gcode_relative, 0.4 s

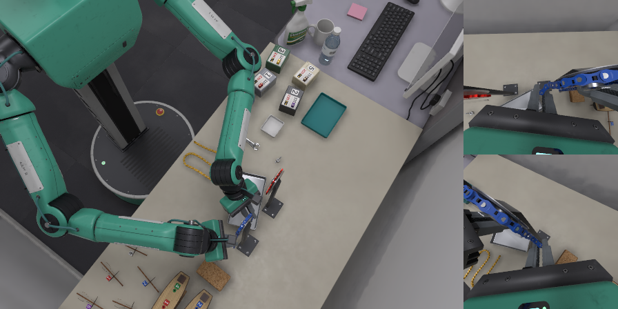R 767 -115 249, 34 44 -83, 78 -62 -1, 7. L 755 -21 247, 55 -6 -83, -12 -99 -1, 7. Camera 863 -232 1422, -23 26 -94, 73 68 0

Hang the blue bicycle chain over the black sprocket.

T1 G91 G1 X-0.2 Y-0.5 Z-0.4 A0.0 B0.1 C0.5 S30.0
T2 G91 G1 X-0.1 Y-0.5 Z0.7 A0.0 B0.0 C0.0 S30.3
